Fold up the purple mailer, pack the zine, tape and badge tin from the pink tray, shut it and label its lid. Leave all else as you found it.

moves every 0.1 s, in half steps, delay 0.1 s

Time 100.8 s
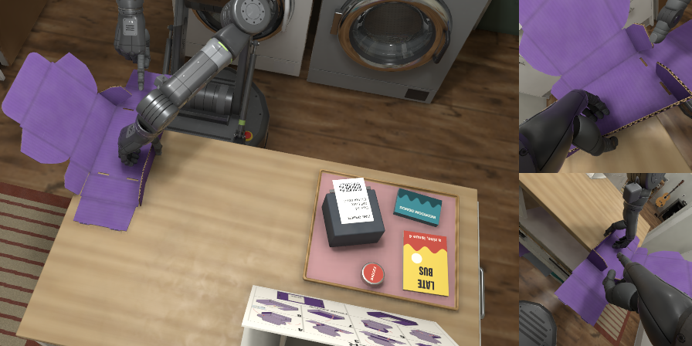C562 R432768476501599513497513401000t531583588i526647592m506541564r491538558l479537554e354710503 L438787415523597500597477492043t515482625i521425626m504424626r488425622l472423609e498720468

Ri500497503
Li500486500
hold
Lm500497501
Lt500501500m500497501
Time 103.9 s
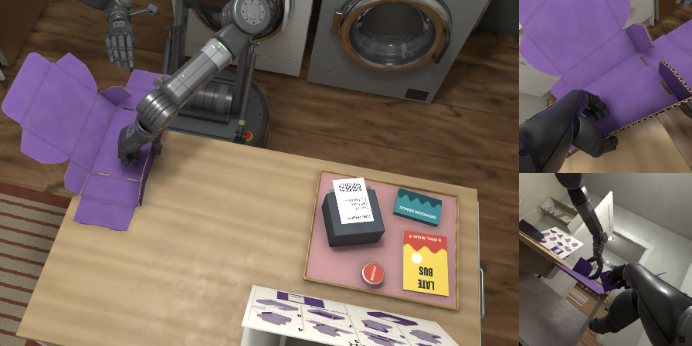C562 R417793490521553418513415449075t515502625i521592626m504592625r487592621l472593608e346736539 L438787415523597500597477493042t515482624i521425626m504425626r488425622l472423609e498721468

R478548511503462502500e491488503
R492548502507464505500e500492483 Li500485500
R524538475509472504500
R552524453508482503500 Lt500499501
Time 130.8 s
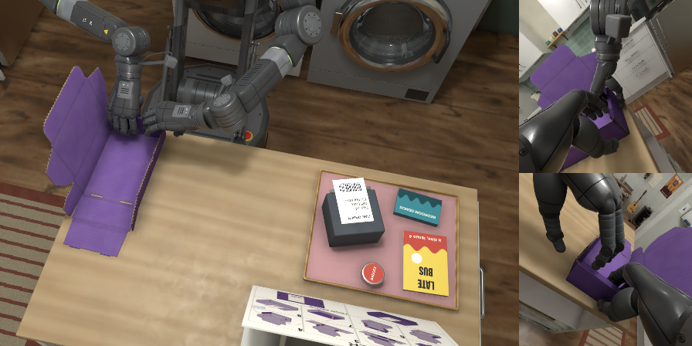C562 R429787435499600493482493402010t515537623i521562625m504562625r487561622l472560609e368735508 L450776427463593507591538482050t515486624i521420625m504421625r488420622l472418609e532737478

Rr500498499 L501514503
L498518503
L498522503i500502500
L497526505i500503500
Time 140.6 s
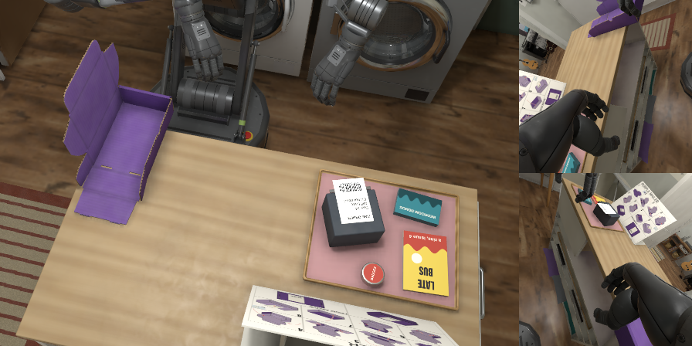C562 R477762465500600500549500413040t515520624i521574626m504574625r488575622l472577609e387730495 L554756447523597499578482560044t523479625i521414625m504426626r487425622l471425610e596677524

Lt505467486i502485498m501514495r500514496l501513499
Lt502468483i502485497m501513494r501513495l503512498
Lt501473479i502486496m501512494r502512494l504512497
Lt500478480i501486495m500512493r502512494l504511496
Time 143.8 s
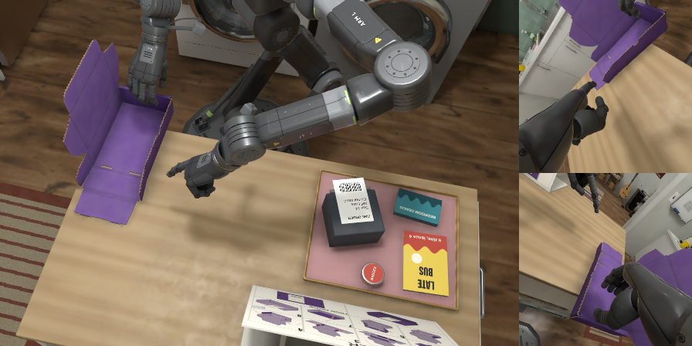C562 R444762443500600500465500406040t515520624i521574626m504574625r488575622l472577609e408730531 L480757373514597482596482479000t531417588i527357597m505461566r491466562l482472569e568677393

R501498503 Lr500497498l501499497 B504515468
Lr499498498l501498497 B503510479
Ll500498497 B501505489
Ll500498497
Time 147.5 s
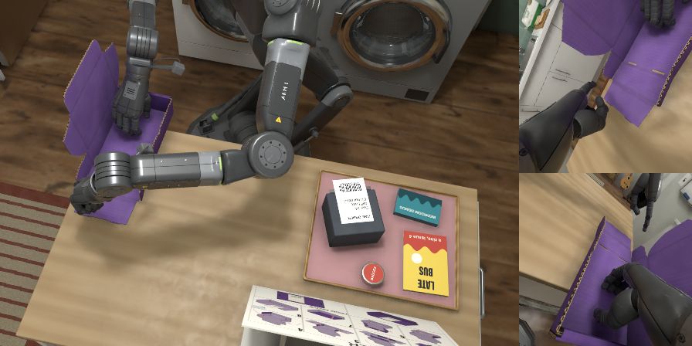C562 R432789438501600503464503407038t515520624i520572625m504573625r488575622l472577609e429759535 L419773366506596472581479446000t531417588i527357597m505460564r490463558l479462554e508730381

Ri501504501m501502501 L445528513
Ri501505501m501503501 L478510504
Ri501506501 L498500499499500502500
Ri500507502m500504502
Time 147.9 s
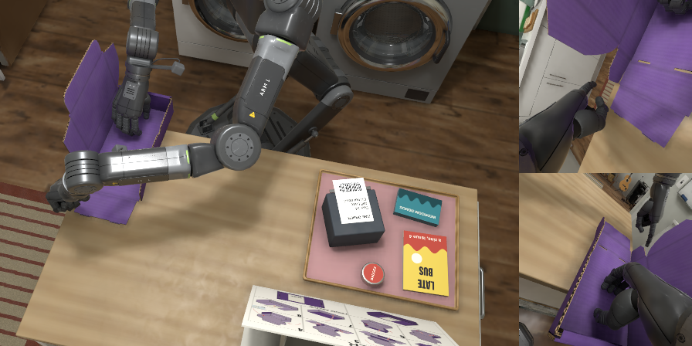C562 R432789438501600501464502407037t515520624i521571624m504572624r488575622l472577609e429759536 L407779369507595469578476442000t531417588i527357597m505460564r490463558l479462554e495731386

Rm500504502
Ri500508502m500504502
Rm500505502
Ri501509502 L499500497
hold
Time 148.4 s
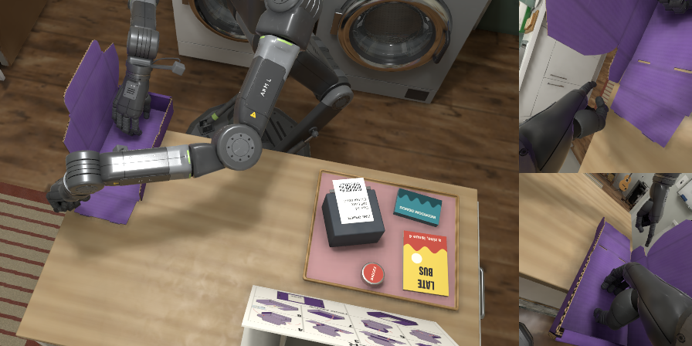C562 R432789438501600501464502407037t515520624i521571625m504573625r488575622l472577609e429759536 L407779369506595469578476442000t531417588i527357597m505460564r490463558l479462554e495731386

Ri501510502m500505502
Rm500505502
Ri501511502m500506502
hold
Ri501512502 L503502514
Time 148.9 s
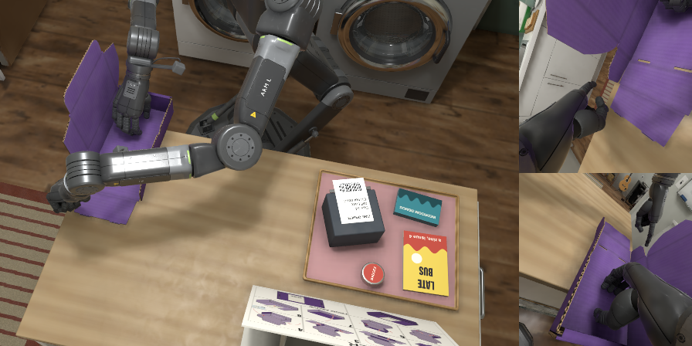C562 R432789438501600501464502407038t515520624i521572625m504574625r488575622l472577609e429759536 L407779368506595469578476442000t531417588i527357597m505460564r490463558l479462554e495731386

L509508540e522506496
Ri501512501 L515514559
Ri501513501 L518514566
L523510545498500496500
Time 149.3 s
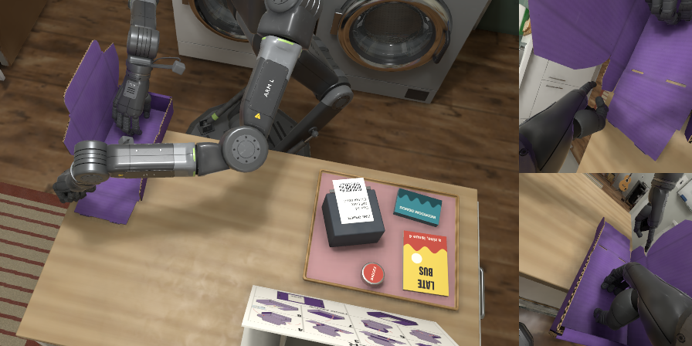C562 R432789438501600501464502407039t515520624i521572625m504574625r488575622l472577609e429759536 L410781377506595469578476442000t531417588i527357597m505460564r490463558l479462554e498733386

Ri501513501 L532502503493500488500
Ri501513501m499505502 L538496473491504482500
Ri501514501 L539492468489514478500
L538492480487520479500
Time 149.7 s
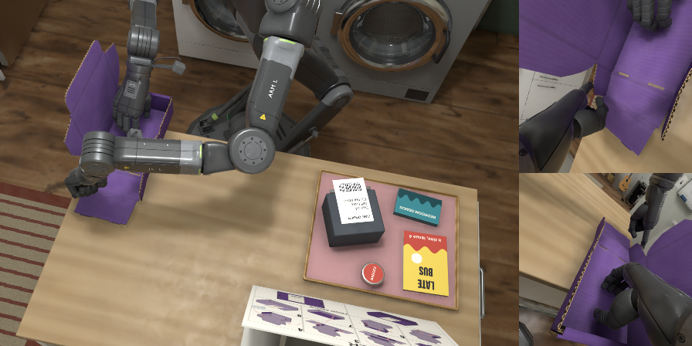C562 R432789438501600501464502407039t515520624i521573625m504575625r488575622l472577609e429759536 L417781378513592464574467442000t531417588i527356596m505460564r490463558l479462554e502733385

L541492494488524482500i500501502
L540498513493524488500
Ri502515501 L540504530499522497500i501502503
L537508545505512503500i502499499
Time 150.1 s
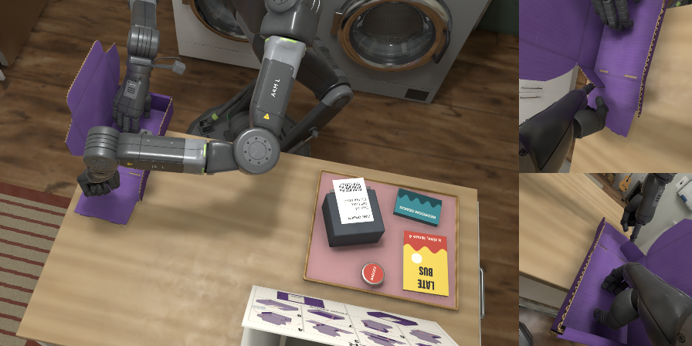C562 R432789438501600501465502407039t515520624i521573625m504575625r488575622l472577609e429759536 L425780377516588455561456434000t531417588i526357597m505460564r490463558l479462554e505730383

L529506554505500506500i503496495
Ri502515501 L515504559505490506500i504496495
L503504563505486503500i503496495
Rm500504502 L490502561503484502500i502496495
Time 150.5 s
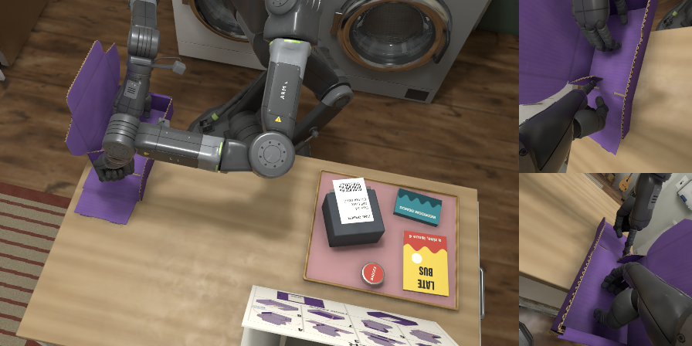C562 R432789438501600501464502407040t515520624i521574625m504575625r488575622l472577609e429759536 L430781388512590458563460433000t531417588i528354595m505460564r490463558l479462554e512732382

L475502558502484501500i500496495
L467500545501486498500i498496494
L465500527i496498496
L485480507501492496500i494497495
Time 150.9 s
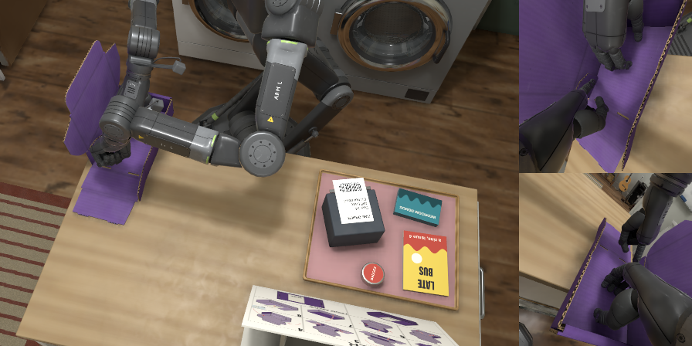C562 R432788438501600501464501407042t515520624i521577626m504576626r488575622l472577609e429759536 L426781399516590461570461440000t531417588i530353592m505460564r490463558l479462554e508735384

Ri501508500 L522450493501486488500i492496494
Ri501506500m501501501 L552426477501478484500i492496494
Ri500504500m501500501 L569424463504474481500i498497494
Ri500503500 L576436450505470479500i504499499
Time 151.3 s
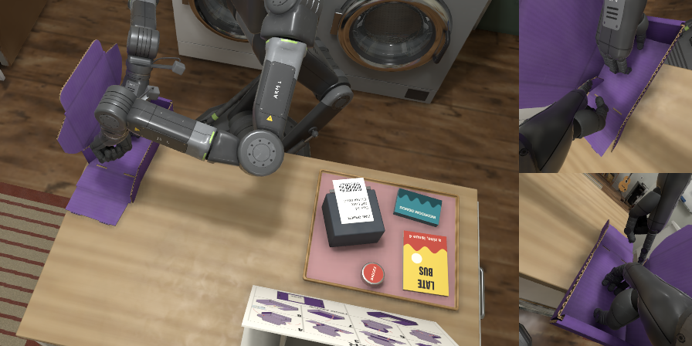C562 R432788438500600501464501407044t515520624i522581626m504577626r488575622l472577609e429759536 L432771397527589464572456447000t531417588i521350588m505460564r490463558l479462554e507732383

Ri500502500m501499501 L577450437505468479500i506502504
Ri500501500 L583466431505468482500i505503504
Ri499500500m501499501 L590480433507470483500i502504505
Ri499499500m501499501 L595494439507470486500i500504505
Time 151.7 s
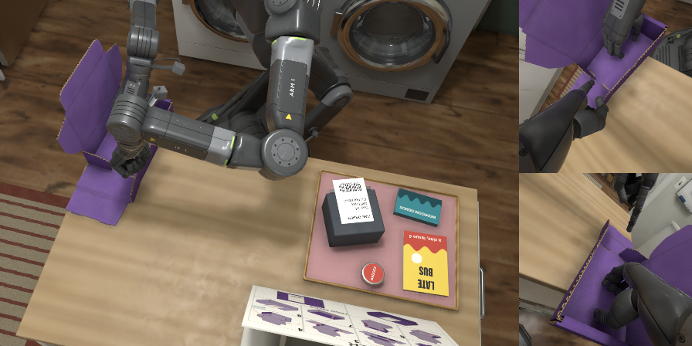C562 R432789438500600501464501407043t515520624i522580625m504576625r488575622l472577609e429759536 L450762385545586475576448461000t531417588i527353592m505460564r490463558l479462554e517724378

Ri499498500 L596506445505472489500i500503504
Ri499497501m501499501 L576510460503478492500
L540504481
Ri500496501
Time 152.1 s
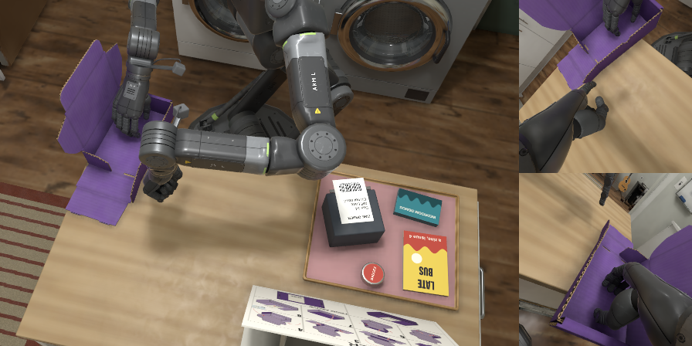C562 R432789437500600501464501407042t515520624i521579625m504574625r488575622l472577609e429759536 L467763376554583487578445472000t531417588i527356597m505460564r490463558l479462554e534716376

Ri501495500
Ri501494500
Ri501493500
Ri500493500
Ri500492500 L491514499501502498500
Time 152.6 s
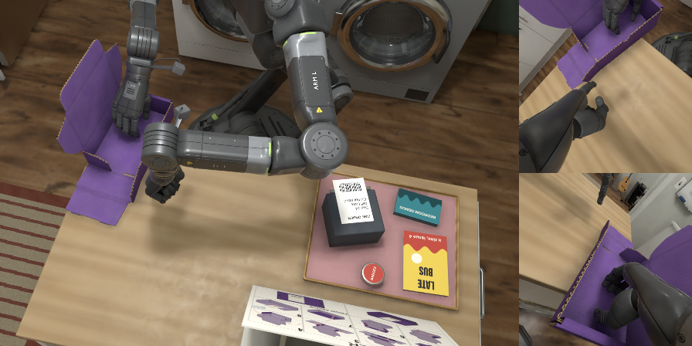C562 R432789437501600500464501407042t515520624i521578626m505574626r488575622l472577609e429759536 L468763376554583487578444472000t531417588i527356597m505460564r490463558l479462554e536716376

Ri500491500 L476536496501506498500
Ri501491499 L466556493500510500500
Ri501490499m499501500 L461562493498512499500
Ri501489499 L457548492498510499500
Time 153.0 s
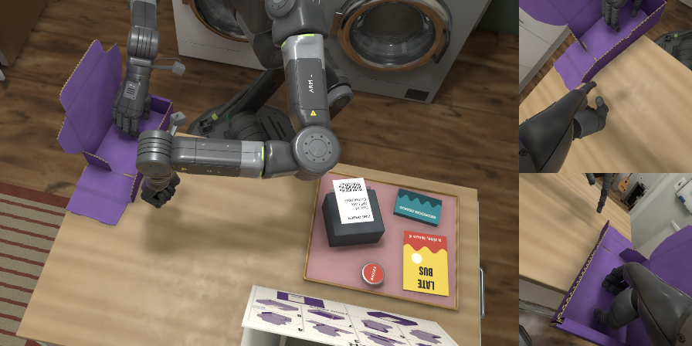C562 R432788437501600500464500407041t515519624i521578626m505574626r488575622l472577609e429759536 L464769375554583485577444469000t531417588i527356597m505460564r490463558l479462554e531720377

Rm499502500 L445524492499506502500
Ri500489498 L438504499499504502500
Ri500488498 L435498514
L441496530500504500500e443510509
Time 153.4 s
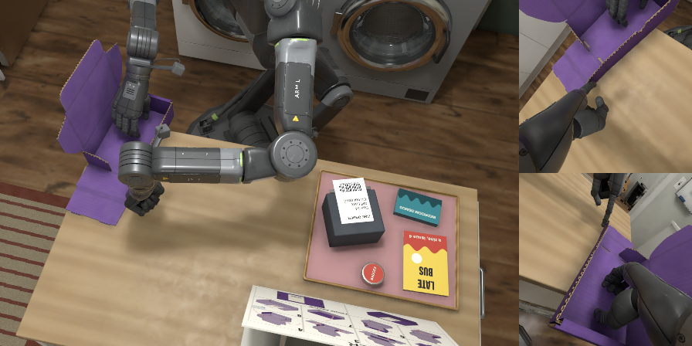C562 R432789437501600500464501407041t515519624i521577626m504574625r488575622l472577609e429759536 L454776373554583482575444466000t531417588i527357597m505460564r490463558l479462554e521726378

Ri500487499m500502501 L449496543498504499500i500499499
L461494553497504493500i499498497
Ri500487499 L475490561496500488500i500497496
Ri500486498 L490484564495494482500i501497495
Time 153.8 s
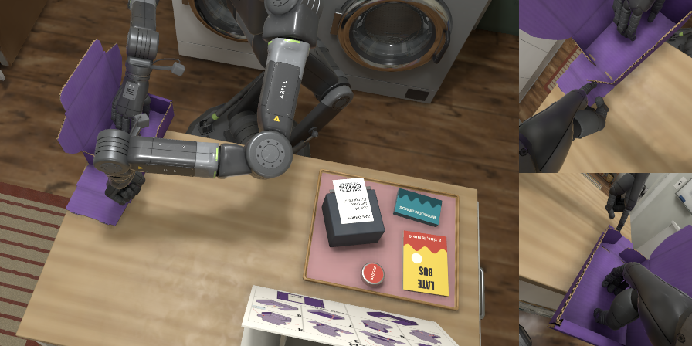C562 R432789437501600500464501407041t515519624i521577626m504574625r488575622l472577609e429759536 L443776380555581480573442464000t531417588i526357598m505460564r490463558l479462554e509729381

L504482566492490480500i502497496e468494505
Ri500485498 L516482562491484482500i503499498e479480495
Rm500503501 L526486557491478484500i503501501e493470488
L534490550493472488500i503504505e507472486
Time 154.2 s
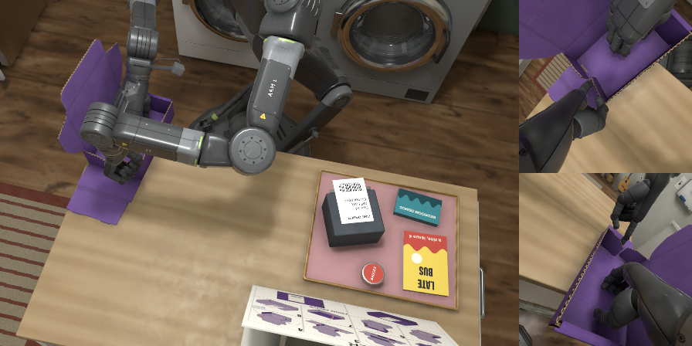C562 R432789437501600501464501407037t515520624i521569625m504574625r488575622l472577609e429759536 L444772393566572481567431472000t531417588i527354593m505460564r490463558l479462554e502728382

Ri500499500 L540494544497466491500i502504506e522480486
Rt500498501i500506501 L542494538499462494500i500504506
Ri500510502m501501503 L541496533501460496500i497504505
Rt501497501i500511502m501500503 L527490524502468504500i495503504
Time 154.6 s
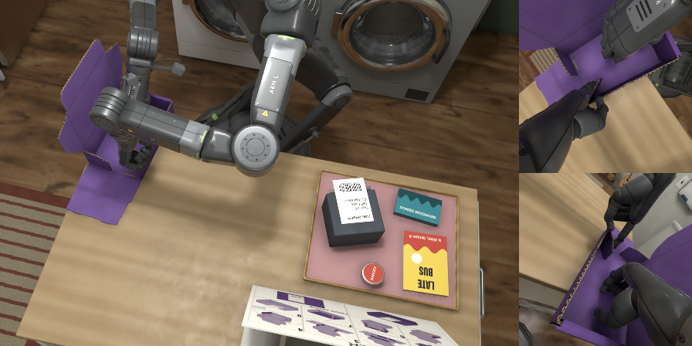C562 R432789437501600502465502407033t515521624i521563624m504576624r488575622l472577609e429759535 L452771402573568494567426490000t531417588i529357598m505460564r490463558l479462554e506724379

Rt501496501i500512502 L504476508504484519500i495501501
Ri500512501 L486468488505498532500i496497495
Ri500512501m500499503 L486468471506504538500i499496495
Rt500498500i500511501 L495476448504508537500i503496495
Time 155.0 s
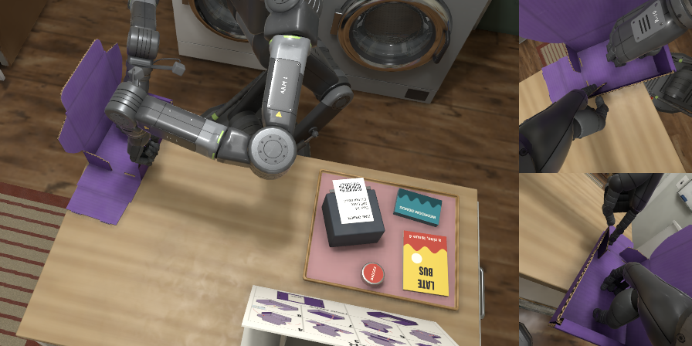C562 R432789438500600502464502407039t516519625i521570625m504576625r488575622l472577609e429759536 L453767405565576506576435498000t531417588i523360601m505460564r490463558l479462554e514722377

R503524509i500509501 L504482423503514534500i504496495
Rt499500499 L513494407500516532500i503496495
Rt500502499m501499502 L517502398499516530500
Ri500504501 L523514399498516528500i501498498
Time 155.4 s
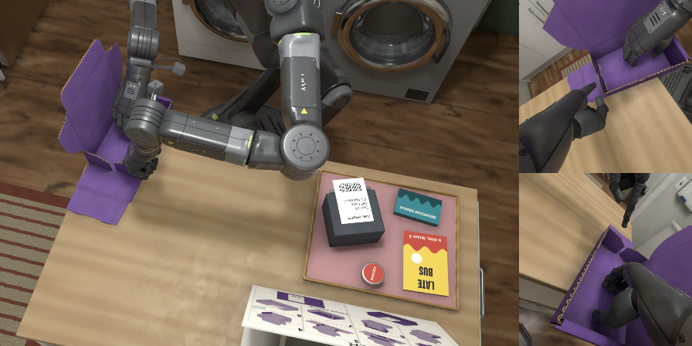C562 R432789437500600501464501407044t515517625i521577625m504575626r488575622l472577609e429759536 L453764390545589503589455489000t531417588i526356596m505460564r490463558l479462554e529715375

Rt500501500 L525526400497514525500
Ri500503500 L528538403496512524500i500501502
Ri500503500m501498501 L529546408496510524500i500502503
Ri500502500 L524538429498506518500i500501502
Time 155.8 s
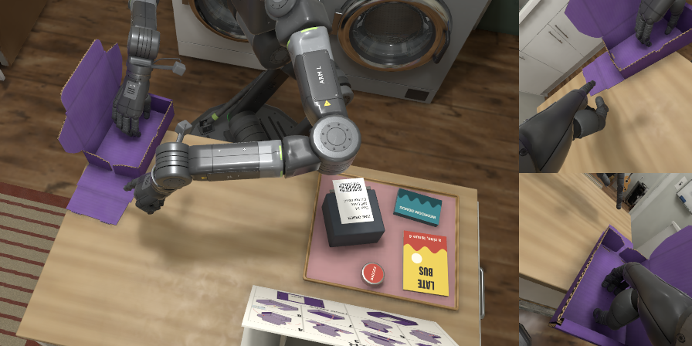C562 R432788438500600501464501407042t515519624i521577626m504575626r488575622l472577609e429759536 L458770370528596498594472481000t531417588i527354594m505460564r490463558l479462554e542709376

L512520465i500499499
L501504491499502502500
Ri500501500
hold
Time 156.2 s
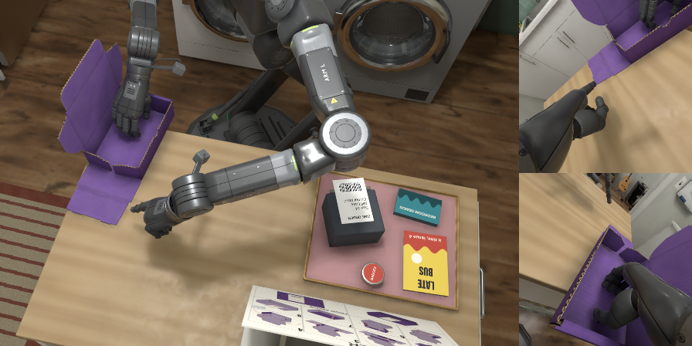C562 R432789437500600501464501407042t515519624i521576625m504575625r488575622l472577609e429759536 L461775360520598496595479478000t531417588i527355595m505460564r490463558l479462554e546707376

Rm500498501
Ri499500501
Ri499499501 L498500503
Ri500499501 L497500505
Rm501498501
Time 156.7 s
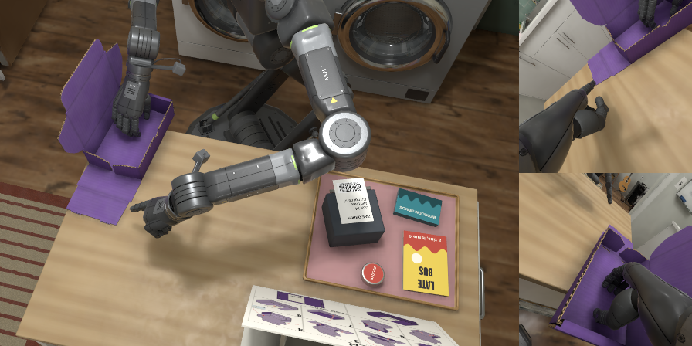C562 R432789437500600501464501407041t515519624i520576626m504575626r488575622l472577609e429759536 L461775360520598495595479478000t531417588i527354595m505460564r490463558l479462554e546707376

Ri500498500
L497498501
Ri500498500
hold
R504524512501500498500i500497500
R504524515490500500500
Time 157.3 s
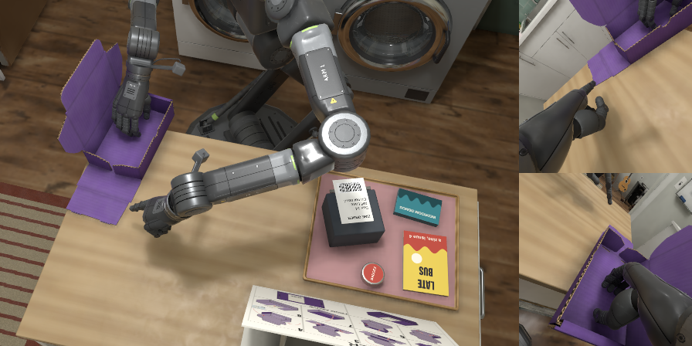C562 R432789437500600501464501407041t515519624i521576626m504574626r488575622l472577609e429759536 L461775361520598495595479478000t531417588i527354595m505460564r490463558l479462554e545707376

R503522517484500501500
R503522514484500501500i501500500
R504522512483500503500i500501500
R502522511482500502500m500497500
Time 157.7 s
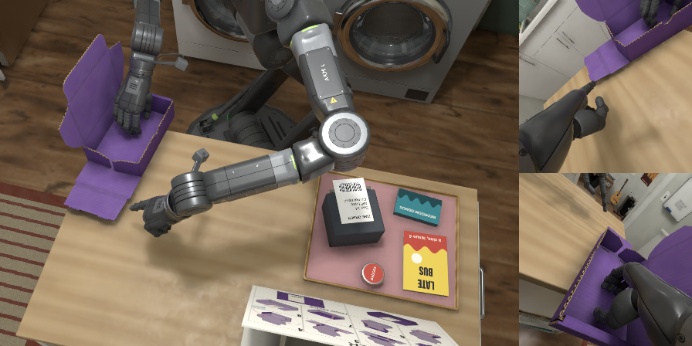C562 R432788438498599488465488407039t515521624i521573626m504575626r488575622l472577609e430762542 L461775361520598495595479478000t531417588i527354595m505460564r490463558l479462554e545707376

R503522509t499498501m500497499
hold
Rt499497501
Rt500496501
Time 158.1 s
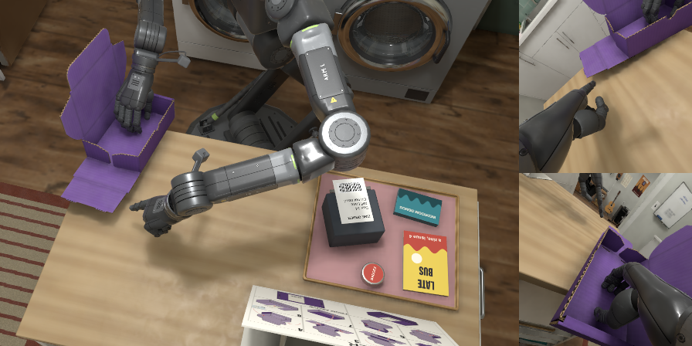C562 R433788439497598480465480408037t515522624i520574625m504574625r488575622l472577609e432764547 L461775361520598495595479478000t531417588i527354595m505460564r490463558l479462554e545707376

Ri501500500
Rt500495501
hold
Rt500494501 L491508503499500502500
Rm499500500 L476526507501500503500
Rt500493501 L465540512501500506500
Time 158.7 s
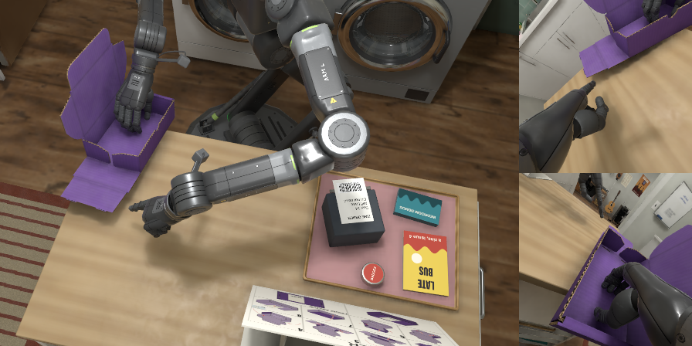C562 R433788439497598480465480408037t515521624i521574625m504573625r488575622l472577609e432764547 L460776361520598495595480478000t531417588i527354595m505460564r490463558l479462554e545707376

Rm500501500 L460544512501498506500
L460542512501498506500
Rt500492501 L458540512501500506500
Rm500502500 L455536513
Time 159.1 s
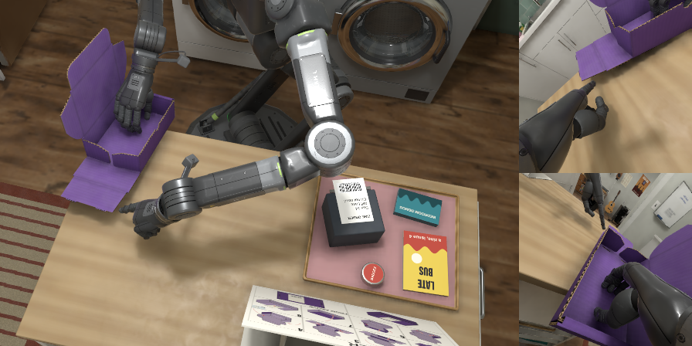C562 R432788439497598480465480408037t515521624i521574625m504573625r488575622l472577609e432764547 L452785363516599497596484479000t531417588i527354595m505460564r490463558l479462554e540714376

Rt500491501 L452534513501500503500
L460524512501500503500
Rt500491501 L478512507
Rt500491501
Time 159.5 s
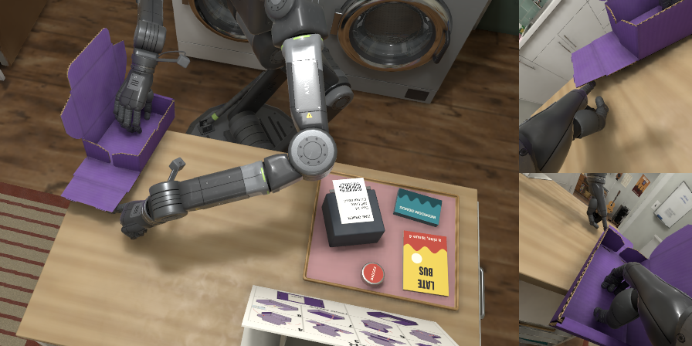C562 R432788439497598480465480408038t515521624i521574625m504575625r488575622l472577609e432764547 L444791366514599497597486478000t531417588i527354595m505460564r490463558l479462554e533722377

Rt500490501m500500501 Li500498497
Li501496495
Ri501501501 Li500498497
R501522506503500499500i501502501 Li500500499
Li500503504
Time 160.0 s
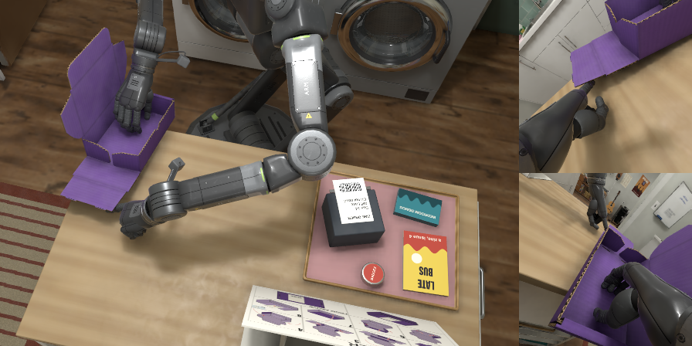C562 R432788439497598480465480408038t515520625i521573625m504574625r488575622l472577609e432764547 L444791366514599497597486478000t531417588i527352591m505460564r490463558l479462554e533722377

Rt500490500 L498498499i499506507
Rt499490500i501503500 Li499509510
Li500503504
Li500499499
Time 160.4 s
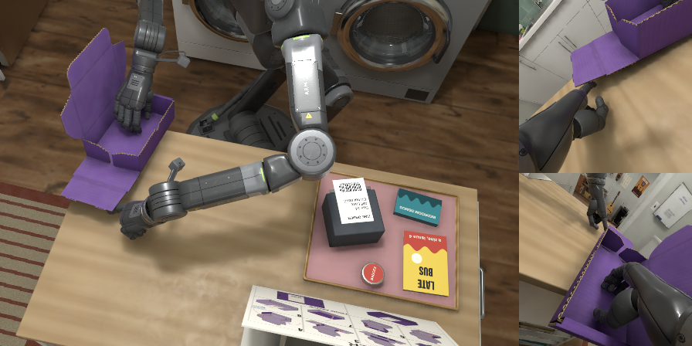C562 R432788439497598480465480409039t515520624i521573625m504574625r488575622l472577609e432764547 L444791365514599497597486478000t531417588i526359599m505460564r490463558l479462554e533722377

Rt499490501m500501501 Li500497496
Ri500503501 L498498503501498503500i500498497
Rt499490501 L495490507502496511500i500497496
R501522506506502499500i499503501m500502501 L495482511504496522500i501496496
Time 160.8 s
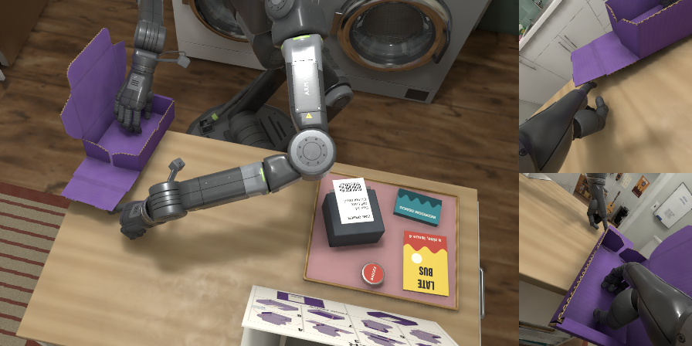C562 R432788439497598480465480409040t515519624i522574625m504574625r488575622l472577609e432764547 L444791365513599497597487479000t531417588i526358598m505460564r490463558l479462554e533722377

R501522503517502497500 L494472515505496528500i501498499
R500524500529500493500i499503500 L494466520505496528500
R497524498537500492500t500494500 L493464524505496521500i501502503
R498526499537500492500t501503500i500499500m500499500 L495464525i501497496
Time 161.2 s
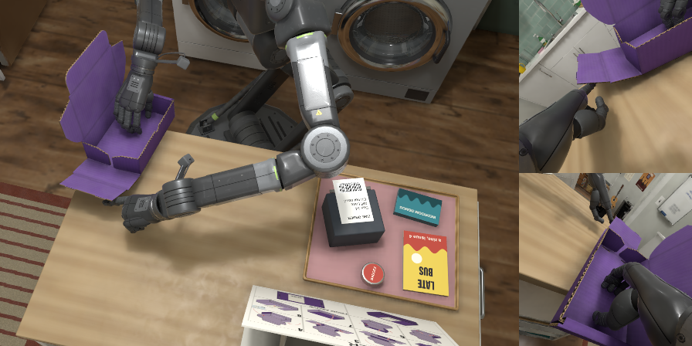C562 R433788438498599487464487407045t514515625i521574626m504575625r488575622l472577609e431762543 L443786369496600500598504481000t531417588i527355596m505460564r490463558l479462554e540719377

R498524503526500494500t501510499i500496500m500498500 L497462529500498500500
R500524507t502517497i500493499m500496499 L497458532499498494500i500496495
Rt501518496i500492499 L501458537498498492500i500496495
Rt499496501i500502501m500502501 L503462541498498489500i500496494
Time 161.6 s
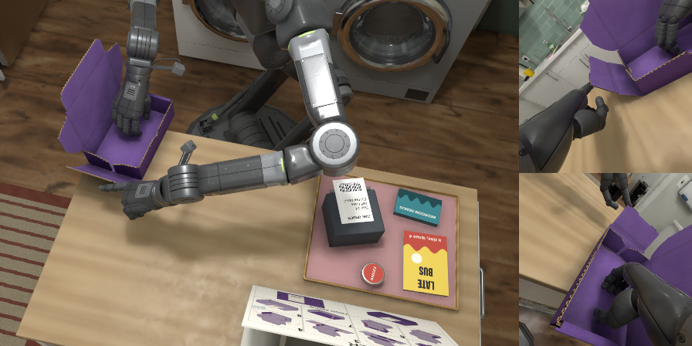C562 R432789437501600502465502407034t516523624i521572625m504572625r488575622l472577609e429759535 L442779374493600501598507483000t531417588i527353593m505460564r490463558l479462554e543714377

Rt499490502i500503501 L504466547498498489500
Ri500504501 L506470548500498490500i501501501
Ri500503501m500503501 L506472548500498490500i502504505
Rm501503501 L503476548498498489500i502507509
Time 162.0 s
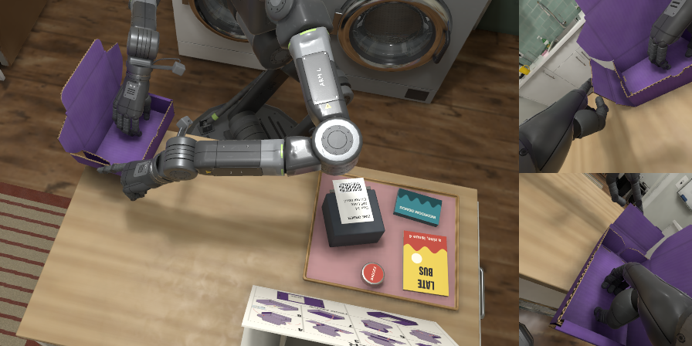C562 R432789437501600501464501407037t515521624i521574625m504573625r488575622l472577609e429759536 L443772383500600500599500485000t531417588i527350588m505460564r490463558l479462554e543712376

L504484551498498489500i502510512
Rm501503501 L505490552498496489500i501509510
Ri500502501 L509494554499496487500i500509509
Ri500502502m500503501 L507496553499496487500t500499497i499503503
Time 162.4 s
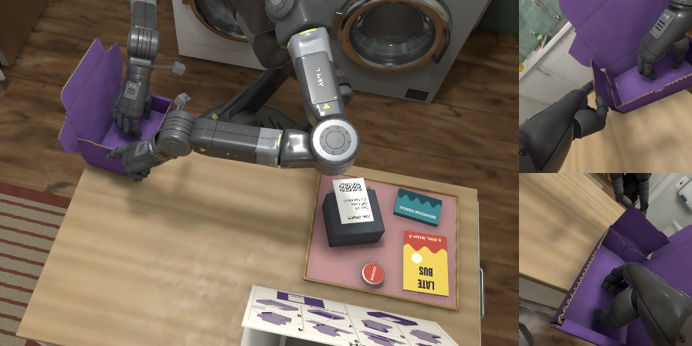C562 R432789438501600501464501407039t515520624i521574625m504573625r488575622l472577609e429759536 L445768393508600499599492488000t531417588i528360601m505460564r490463558l479462554e541712376

L506502555499496484500t499500498i499496497
Rm500503502 L504512554498496482500t499500498i501492492
Ri501503501 L501522552498496474500t499500498i506491489
L496532545500496468500t500499497i511497495
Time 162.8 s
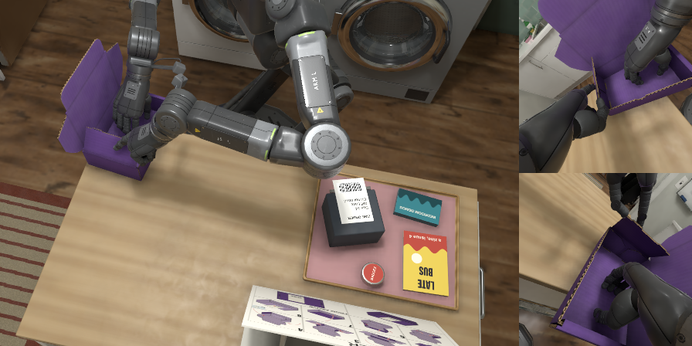C562 R432789437501600501464501407039t515520624i520573626m504575625r488575622l472577609e429759536 L448768403517598498598483492000t531420590i521358598m505460564r490463558l479462554e537717376

L490540532500492464500t500497495i511497495
Ri502504501 L487546515499490463500t500496493i511497495
Rm499501501 L484542491499488466500t500497498i509497495
L481534478499488470500i503497494
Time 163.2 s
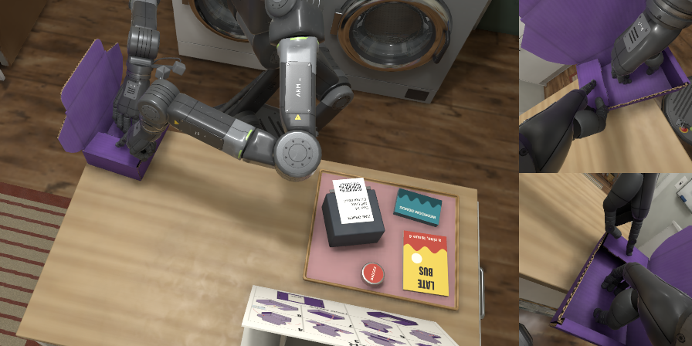C562 R432788438501600501464501407040t515520624i521574626m505575626r488575622l472577609e429759536 L448775409538593500593462499000t531418586i531353592m505460564r490463558l479462554e524726378

L485520480t501500502i494499498
L494510491498496492500i489503506
Rm499501500 Lt500500502i488508512m501498502
Ri501503500 L499506494t500500501i488508511m501497503
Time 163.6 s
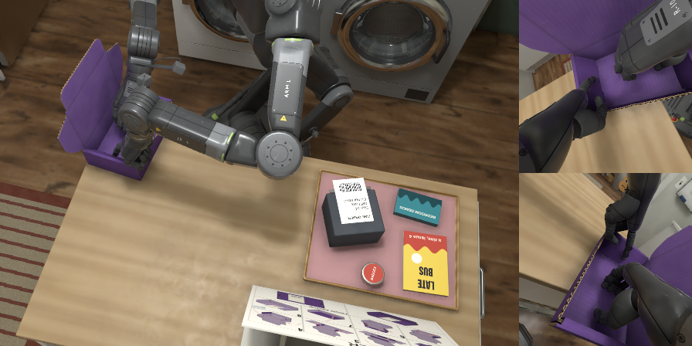C562 R432788438501600501464501407040t515520624i521574626m504576626r488575622l472577609e429759536 L446779407549587502587451503000t531417586i535351588m505461562r490463558l479462554e517729380

Rm499500500 Lt500500501i488510511m501497504
Li489510510m501497505
Rm500499501 Li489507507m500498505
L503498502499502504500i491501501m499498505
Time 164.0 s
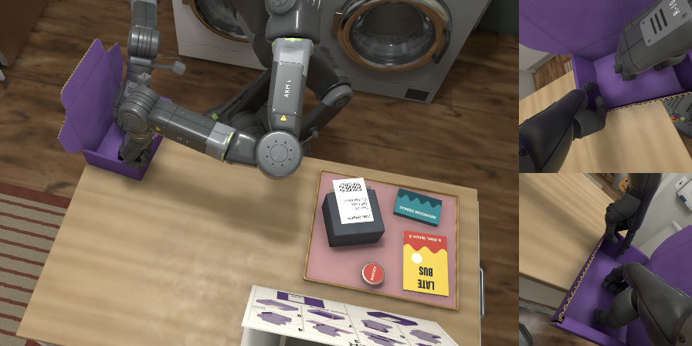C562 R432789438501600501464501407041t515520624i521575625m504576625r488575622l472577609e429759536 L446778407549587502587451503000t531417587i525361601m506460563r490463558l479462554e517729380

L514482515500508514500i494494493m498498505
Rm500499501 L518468517502512526500i499492491
L514458505502512533500i506492491m499501498
L505458482502518526500i512493491m500502496
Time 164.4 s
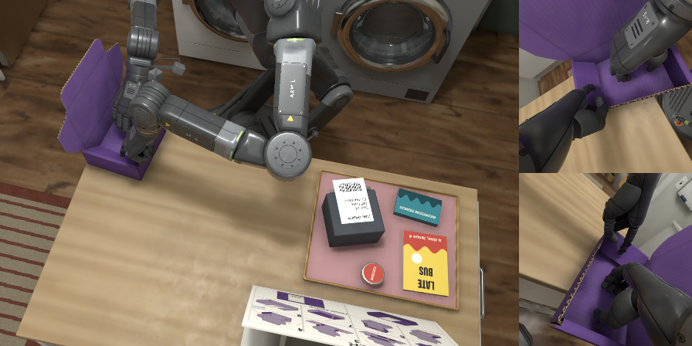C562 R432789437501600501464501407039t515520624i521573625m504574625r488575622l472577609e429759536 L448775409540592499592460498000t531417588i520358599m505458568r490463558l479462554e523727378

L498460457501526513500i512495492m501502496
L490462440501532503500i509500498
L489464434501534498500i499503505
L485474434499532497500i495504507
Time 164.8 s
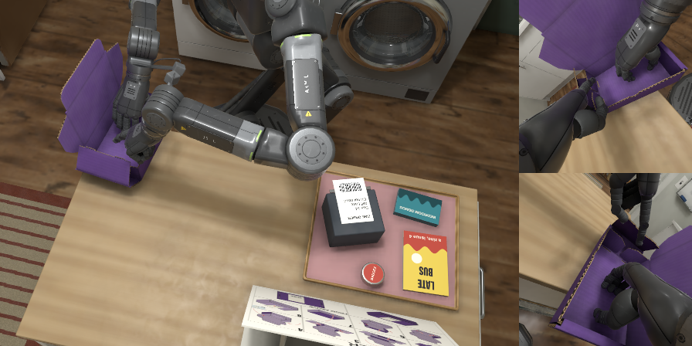C562 R432789438501600501464501407039t515520624i521574625m504574625r488575622l472577609e429759536 L448768401528596494594472482000t531417588i533352590m505460564r490463558l479462554e531719376

Ri500505501 L477486431498530499500i494504505
L470498431500530500500i496501501
Ri500505502 L468504430500528500500i498501501
L470506431498528499500
